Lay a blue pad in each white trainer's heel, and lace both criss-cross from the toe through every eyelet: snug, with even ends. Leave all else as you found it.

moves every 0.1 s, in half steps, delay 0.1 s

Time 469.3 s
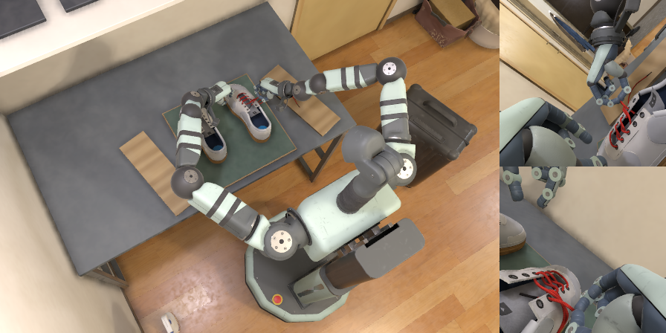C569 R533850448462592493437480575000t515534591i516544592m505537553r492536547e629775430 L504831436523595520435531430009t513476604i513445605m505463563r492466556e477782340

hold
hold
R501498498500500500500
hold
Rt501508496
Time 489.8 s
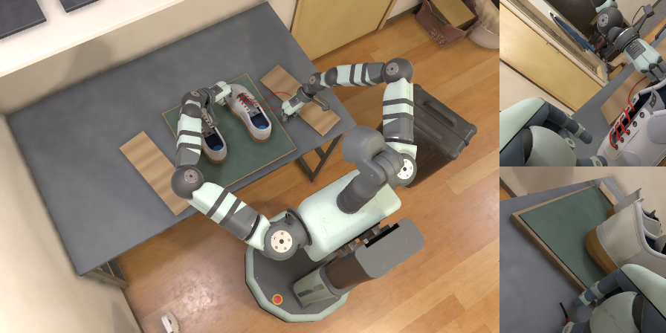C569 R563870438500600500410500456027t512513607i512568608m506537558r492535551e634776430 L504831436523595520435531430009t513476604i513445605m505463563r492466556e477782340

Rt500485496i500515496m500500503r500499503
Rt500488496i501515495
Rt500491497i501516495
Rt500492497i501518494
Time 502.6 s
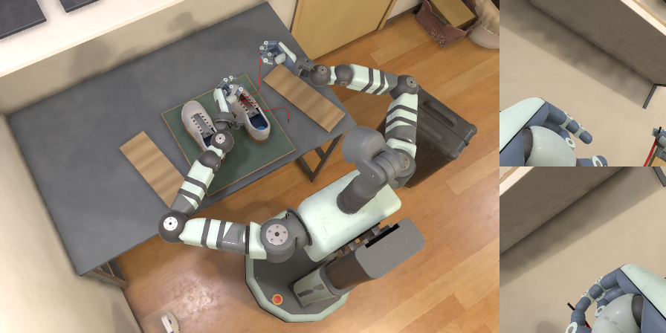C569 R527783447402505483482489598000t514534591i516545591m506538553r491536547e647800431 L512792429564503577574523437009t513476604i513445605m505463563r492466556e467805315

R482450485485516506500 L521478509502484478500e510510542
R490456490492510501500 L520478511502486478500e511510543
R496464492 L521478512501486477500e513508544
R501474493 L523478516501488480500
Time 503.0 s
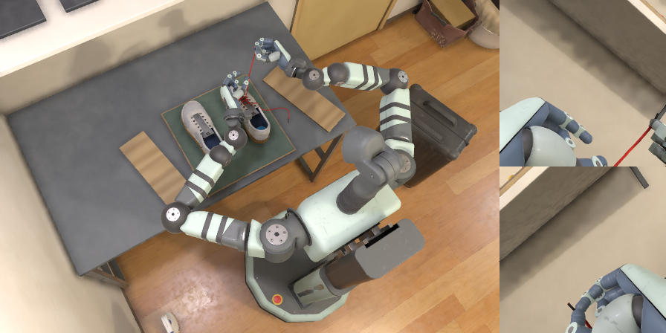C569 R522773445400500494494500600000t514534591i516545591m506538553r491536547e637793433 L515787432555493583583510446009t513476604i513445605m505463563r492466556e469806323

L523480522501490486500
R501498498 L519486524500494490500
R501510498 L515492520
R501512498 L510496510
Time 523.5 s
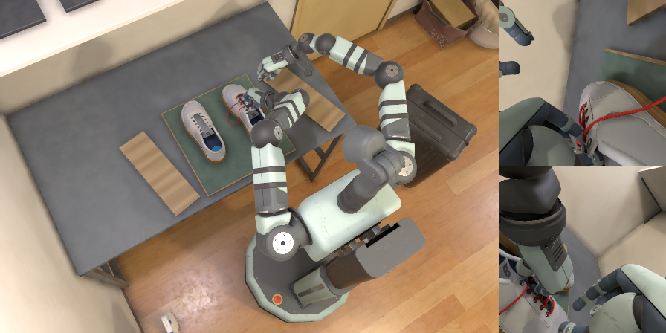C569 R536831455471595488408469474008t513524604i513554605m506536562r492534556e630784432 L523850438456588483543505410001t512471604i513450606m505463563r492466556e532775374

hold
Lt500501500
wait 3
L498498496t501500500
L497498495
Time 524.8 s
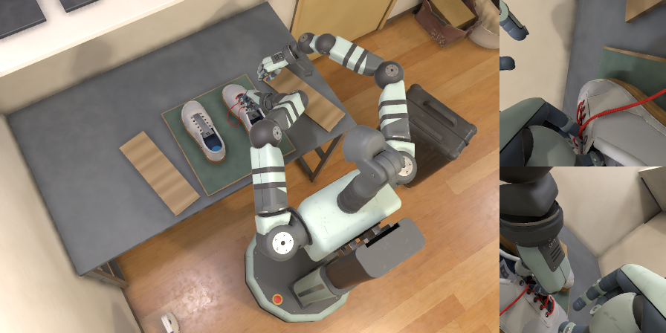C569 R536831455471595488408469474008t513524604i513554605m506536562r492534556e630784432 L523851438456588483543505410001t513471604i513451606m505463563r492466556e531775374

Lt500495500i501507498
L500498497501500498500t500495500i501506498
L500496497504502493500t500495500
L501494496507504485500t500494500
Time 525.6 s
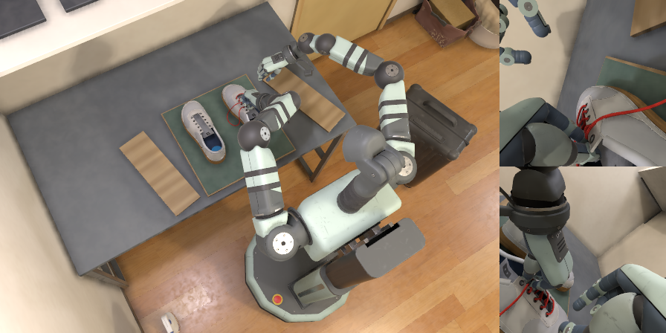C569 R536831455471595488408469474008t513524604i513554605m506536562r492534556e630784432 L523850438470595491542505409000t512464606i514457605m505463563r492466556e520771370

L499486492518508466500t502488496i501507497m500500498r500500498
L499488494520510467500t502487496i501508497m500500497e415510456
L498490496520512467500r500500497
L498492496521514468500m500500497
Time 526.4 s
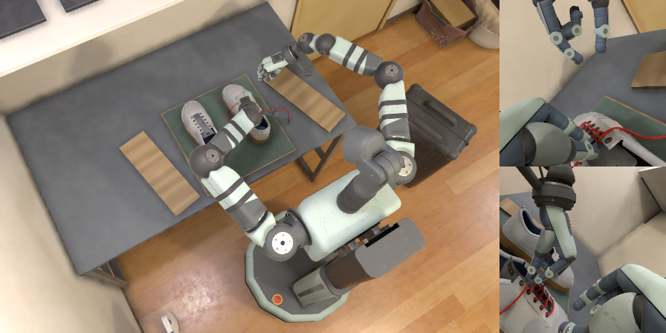C569 R536831455472595488408469474008t513524604i513554605m506536562r492534556e630784432 L525845438514597518531513406000t511462605i514455606m505463559r492466552e488774352

L506490499527502473500r500500498
L506490499523500478500m500500498r500499498
L504494498516500484500m500500498
L504496498509502492500
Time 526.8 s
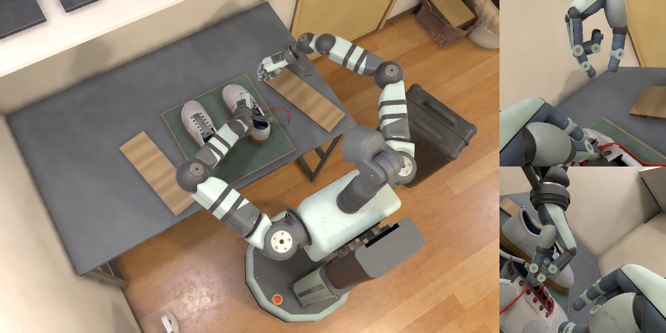C569 R536831455472595488408469474008t513524604i513554605m506536562r492534556e630784432 L526843438535587536532525409000t511462605i514455606m505462556r492466549e480781344

L501498498505500497500r500499499
L501498498501500498500
hold
L501498498
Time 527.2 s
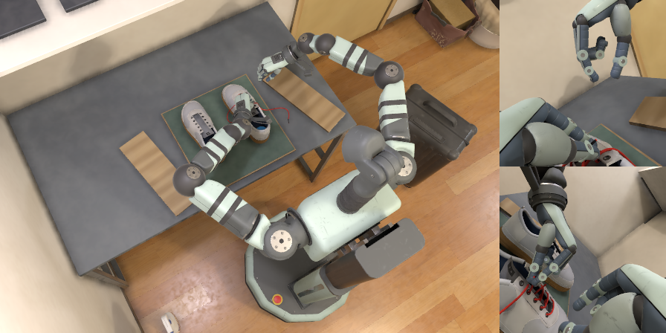C569 R536831455472595488408469474008t513524604i513554605m506536562r492534556e630784432 L527842439538584539533528410000t511462605i514455606m505462555r492465548e478783343

L501498498501498498500
L501494498502496494500
L500486497505492488500e490518490
L497478497508488481500e489520488
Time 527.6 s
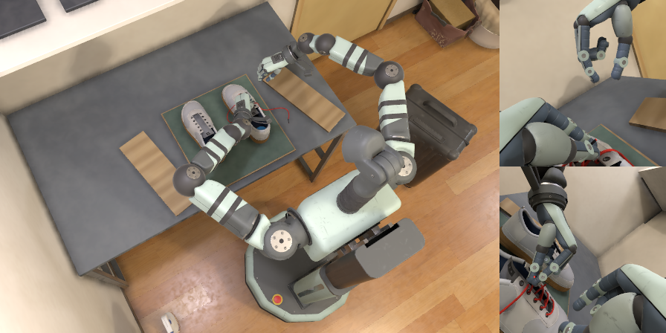C569 R536831455472595488408469474008t513524604i513554605m506536562r492534556e630784432 L527842439539583540534527410000t511462605i514455606m505462555r492464548e478784342

L497474497510484475500
L498472499511482471500
L498470499511480471500
L498468499511480471500
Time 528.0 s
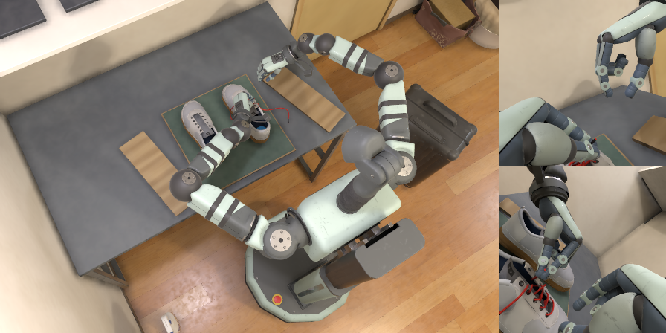C569 R536831455472595488408469474008t513524604i513554605m506536562r492534556e630784432 L526837439548573549548526416000t511462605i514455606m505462555r492464548e476787339

L498464499511482471500
L497462497513482472500
L495448496513482472500
L494432495512482473500
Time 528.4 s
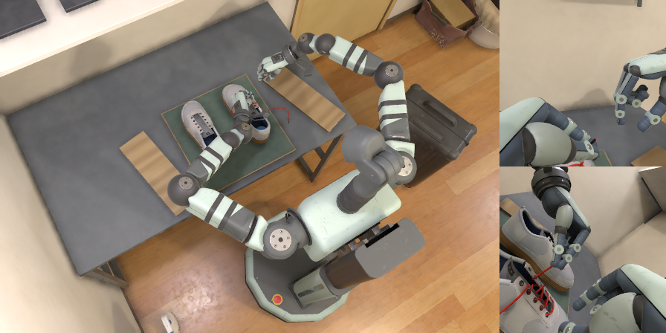C569 R536831455472595488408469474008t513524604i513554605m506536562r492534556e630784432 L526829440554557562564520425000t511462605i514455606m505462555r492464548e474789337

L492412494510484475500
L489402491509484476500e499470486
L488396490508486478500
L486394491509486479500
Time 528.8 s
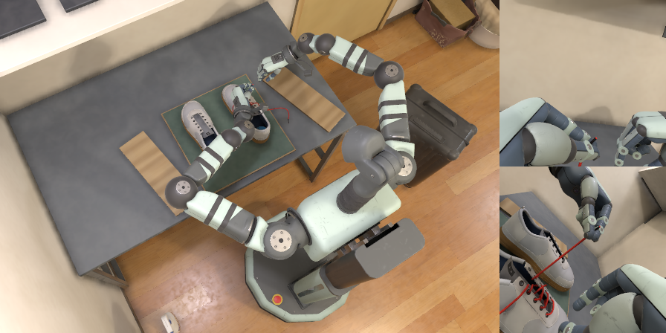C569 R536831455472595488408469474008t513524604i513554605m506536562r492534556e630784432 L524812439556542572575512435000t511462605i514455606m505462555r492464548e473784333

L488396493509486479500
L489402491509486479500
L492414494506490484500
L497432495503494490500
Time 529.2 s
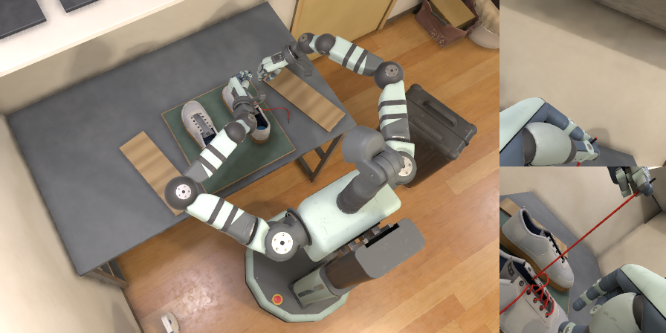C569 R536831455472595488408469474008t513524604i513554605m506536562r492534556e630784432 L521791437554529579582503443000t511462605i514455606m505462555r492464548e474775331

L500450497
L500464497
L500478497
hold
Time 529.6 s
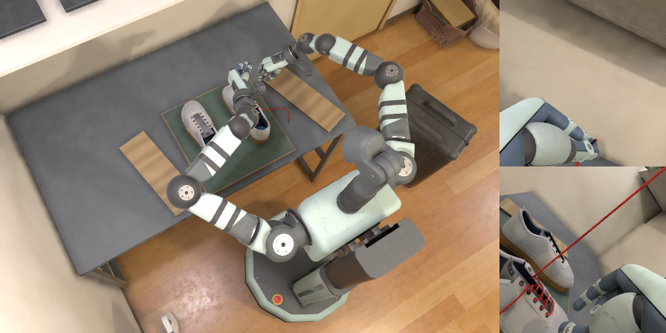C569 R536831455472595488408469474008t513524604i513554605m506536562r492534556e630784432 L521780437553526581584500445000t511462605i514455606m505462555r492464548e476769330

L501498498
hold
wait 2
R504496495496502502500 L500502497
R507492495492506504500 L500506497e496514505
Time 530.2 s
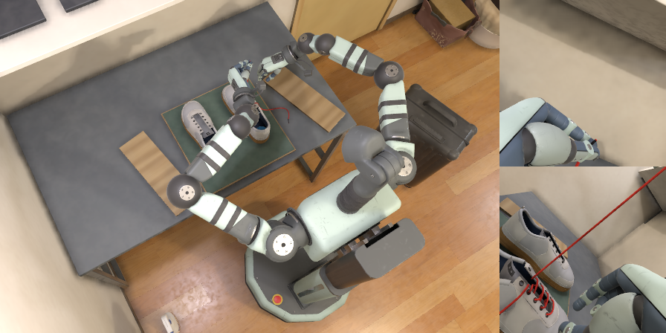C569 R536831455471595488408469474008t513524604i513554605m506536562r492534556e630784432 L521779437553526581584500445000t511462605i514455606m505462555r492464548e477768330

R512486495485512509500 L501508498
R518482494477516512500 L501508498
R519482492473518514500 L503504497
R520478491472520515500
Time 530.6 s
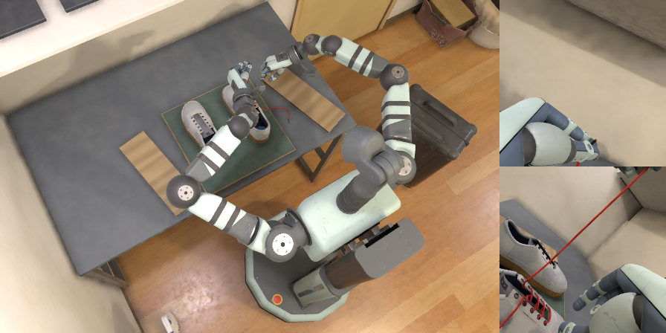C569 R538828454464591479409461487008t513524604i513554605m506536562r492534556e636787432 L521780437553526581584500445000t511462605i514455606m505462555r492464548e476770330

R520478491472520515500
R520478491472520515500
R520480491470520517500
R520480491470520517500
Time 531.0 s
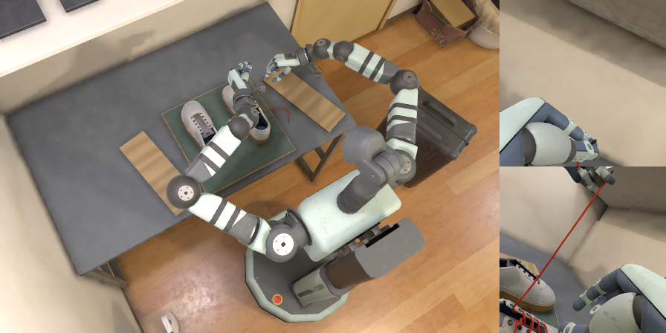C569 R542824452450580467414450509008t513524604i513554605m506536562r492534556e647793431 L521781437553526581584500445000t511462605i514455606m505462555r492464548e476770330

R519478490472520515500
R516476490472520515500e537534487
R515478489472520515500
R513480490470520514500
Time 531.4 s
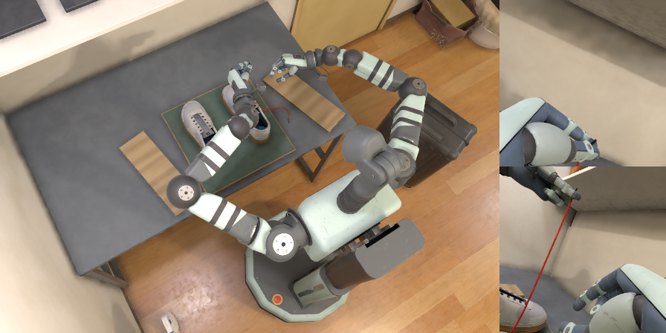C569 R545819451438568461421445529008t513524604i513554605m506536562r492534556e656800429 L521781437553526581584500445000t511462605i514455606m505462555r492464548e476770330

R512480489472520515500
R509478489472520515500
R505478488472518515500
R501480486472518515500
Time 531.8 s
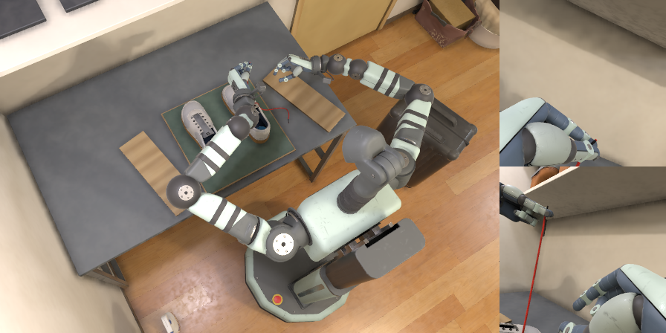C569 R547815449425552458434446551008t513524604i513554605m506536562r492534556e663804425 L521781437553526581584500445000t511462605i514455606m505462555r492464548e476770330

R499480486472520515500
R497478487472520515500
R494478485472520515500
R490478484472520515500
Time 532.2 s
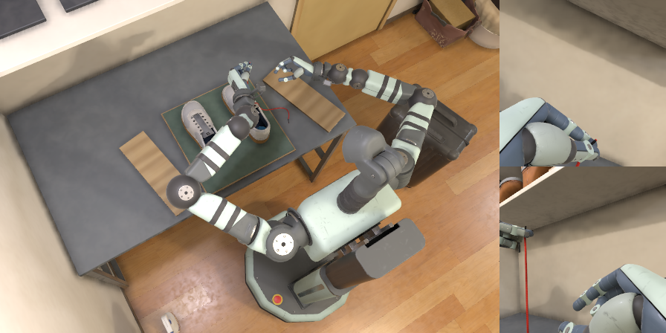C569 R546809447414532461450453572008t513524604i513554605m506536562r492534556e666807423 L521781437553526581584500445000t511462605i514455606m505462555r492464548e476770330

R487476484472520515500
R483476483472520515500
R478476482472520515500
R476478482472520515500e471522510
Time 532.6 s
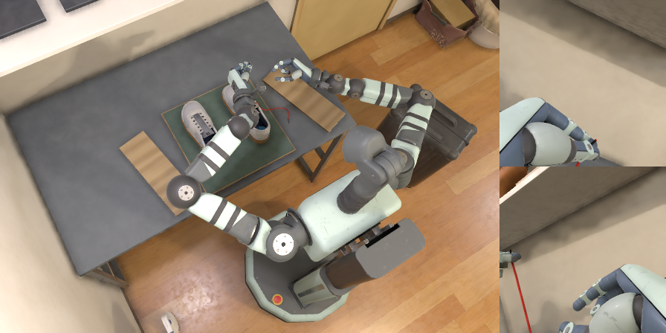C569 R544805444407517468464463586008t513524604i513554605m506536562r492534556e666809423 L521781437553526581584500445000t511462605i514455606m505462555r492464548e476770330

R476476482472520515500e468526510
R476476482472520515500
R476474482472520515500
R474476484473520514500
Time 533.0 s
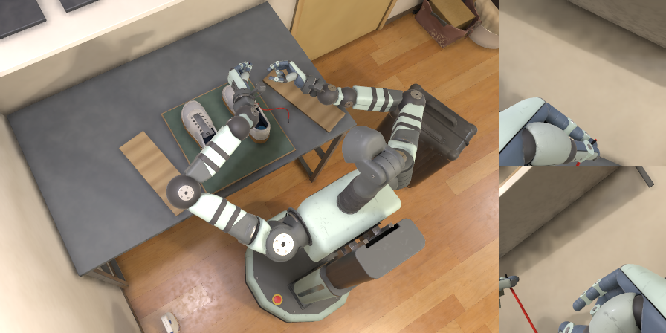C569 R539800442402500480480479596008t513524604i513554605m506536562r492534556e660814425 L521781437553526581584500445000t511462605i514455606m505462555r492464548e476771330

R470476483473520514500
R466478485476518514500
R465484486484512507500
R468490492
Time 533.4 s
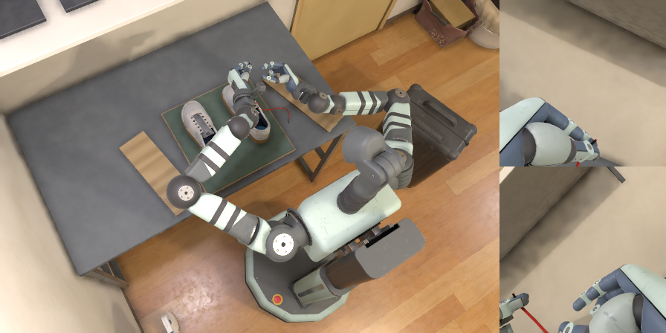C569 R532794439401487496496499600008t513524604i513554605m506536562r492534556e648818428 L521781437553526581584500445000t511462605i514455606m505462555r492464548e476770330

R480494496499502502500
hold
hold
hold
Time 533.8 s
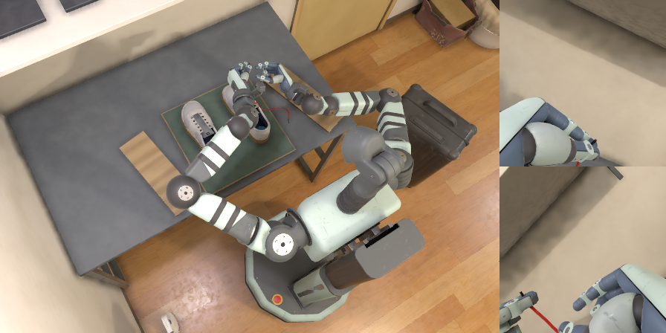C569 R528793439401486497497500600008t513524604i513554605m506536562r492534556e642818429 L521781437553526581584500445000t511462605i514455606m505462555r492464548e476770330

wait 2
R492498494
R482498490e477510499
R469496487e463510501
R459496487e453508500
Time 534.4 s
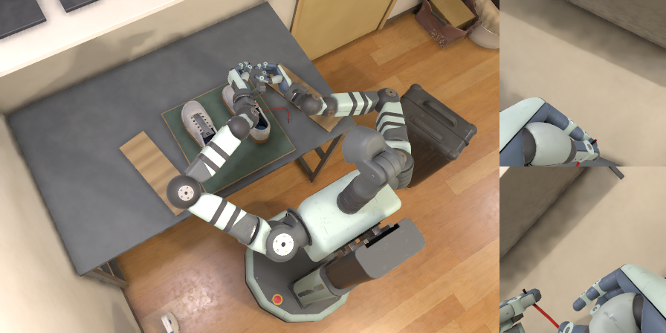C569 R526793438401486497497500600008t513524604i513554605m506536562r492534556e640819429 L521781437553526581584500445000t511462605i514455606m505462555r492464548e476770330

R463494488e457504501
R474494494
R487496497
hold
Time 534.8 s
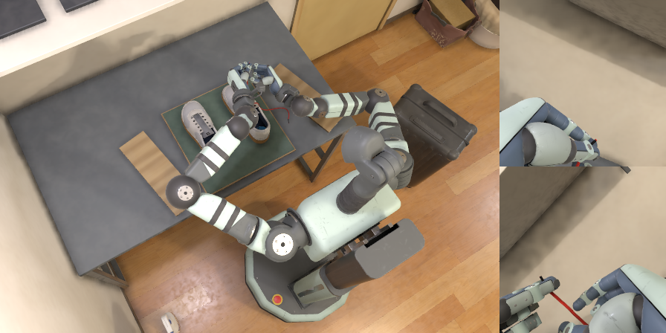C569 R519792437401486497497500600008t513524604i513554605m506536562r492534556e632820429 L520781437553526581584500445000t511462605i514455606m505462555r492464548e476771330

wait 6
Rt500501500i500498500m499500500
Rt499504500i500496500
hold
Rt500503500i501496500
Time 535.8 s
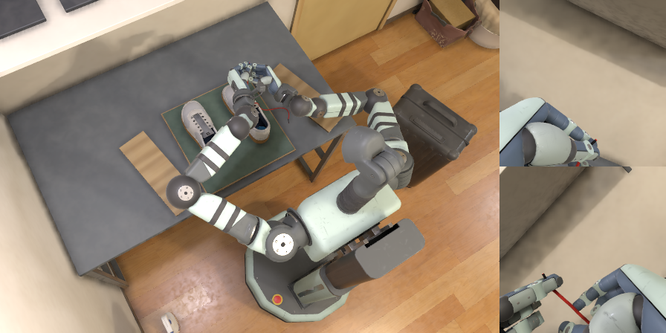C569 R518792437401486497497500600006t513525604i513552605m505536562r492534556e631820429 L521781437553526581584500445000t511462605i514455606m505462555r492464548e476770330

Rt500503500i500496500
Rt500503500i500496500
Rt500503500i500496500
Rt500503500i500496500
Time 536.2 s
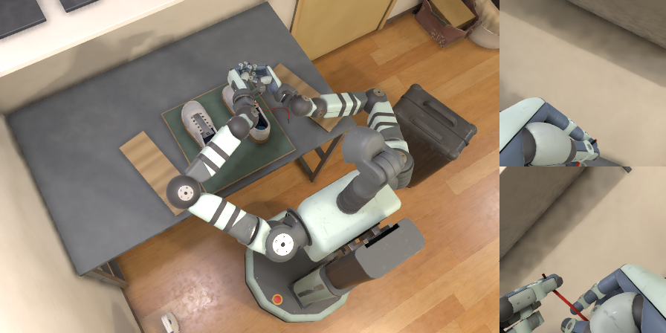C569 R518792437401486497497500600000t512529604i513548605m505536562r492534556e631820429 L521781437553526581584500445000t511462605i514455606m505462555r492464548e476770330

Rt500503501i500496500
Rt500503501i500496500
Rt500504500
Ri501496499
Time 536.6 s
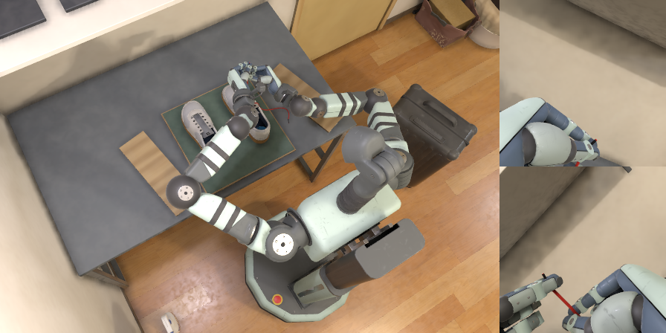C569 R518792437401486497497500600000t512532605i514544606m505536562r492534556e631820429 L521781437553526581584500445000t511462605i514455606m505462555r492464548e476770330

Rt501507497i502492497m500500498r500500498
Rm500500497
Ri501494498r500500497
Rm500500497
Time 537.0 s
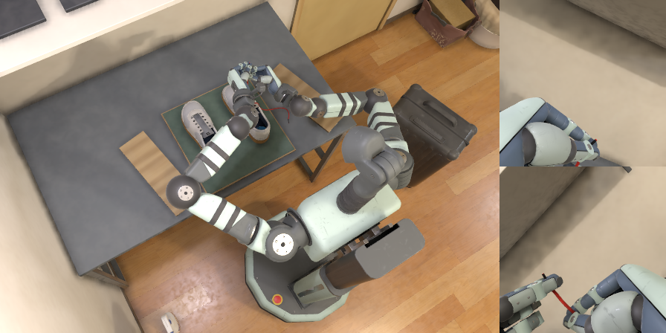C569 R518792437401486497497500600000t513534604i515541605m505536561r492534554e631820429 L521781437553526581584500445000t511462605i514455606m505462555r492464548e476770330

Ri500494498r500500498
Rm500500497r500500498
Rr500500498
Rm500501498r500501498
hold
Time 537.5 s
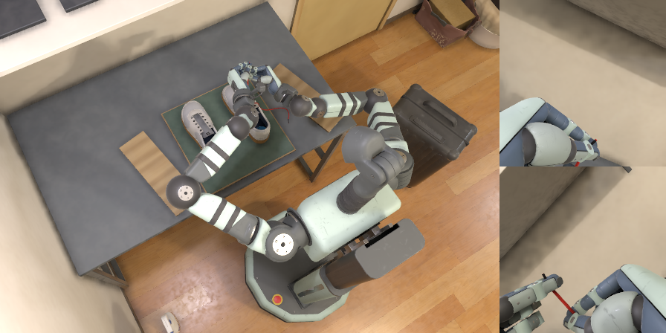C569 R518792437401486497497500600000t512534604i514541605m505536557r492534551e631820429 L521781437553526581584500445000t511462605i514455606m505462555r492464548e476770330

hold
hold
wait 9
L498496493
L493494484t502493498i501506498m500501500r500500501
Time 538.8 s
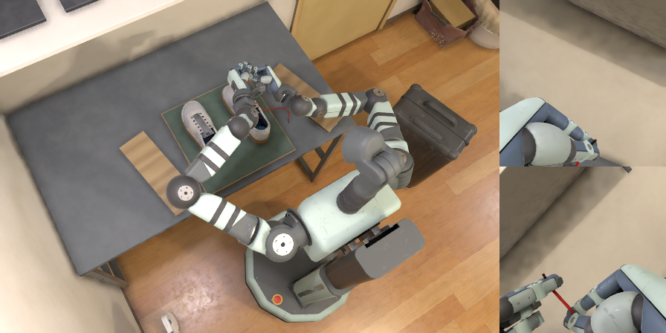C569 R518792437401486497497500600000t512534604i514541605m505537555r492535550e631820429 L520781437553526581584500445000t511462605i514455606m505462555r492464548e476770330

L488490474t502503500i500498500m500502503r500501504
R503500500 L481490469502502501500t501513500i499492500m500501506r500501505
R508504509502498494500 L473502467501510511500t502513499i499490499r500501505
R512508523506496489500 L470518467501518521500t501511499m500500502r500501504
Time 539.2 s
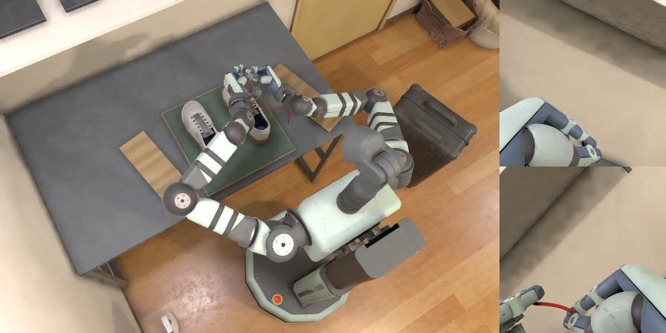C569 R519792437401486497497500600000t512534604i514541605m505537555r492535550e631820430 L517779432553526580583501444000t512468605i513452606m505464559r492465552e474771325

R523512545511494483500 L469530475501524527500t500505499i499495500m500500502
R533520564515492476500 L473536483501526527500t500502500
R540524574516492472500 L476536488500528528500m500500502
R538526576517490467500 L477536487501528530500
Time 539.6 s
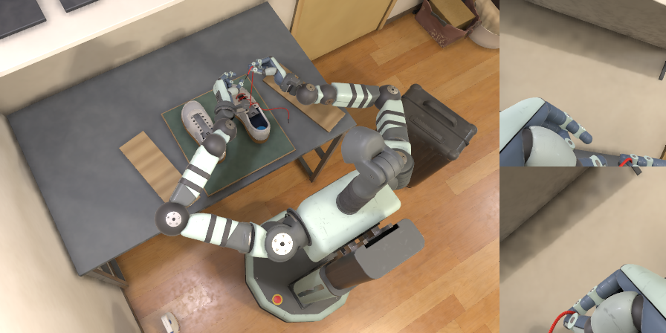C569 R523796447400501492492492599000t512534604i514541605m505537555r492535550e640815430 L511786427560536571571516432009t513476604i512445605m505464562r492466555e469778315

R534526562517490467500e535472498 L477534487501528530500i500501500
R529528547518490468500 L475536487501528530500
R524528533518490468500 L478534489501528530500
R521528528520490467500 L478536489501528530500
